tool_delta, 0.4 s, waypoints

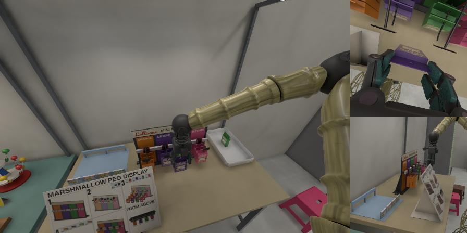R 31 519 379, 1 100 0, 97 -1 24, 69. Base. Camera 761, 0 55 84, 100 0 0

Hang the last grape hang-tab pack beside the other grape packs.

R515440509501500501498 B500500500
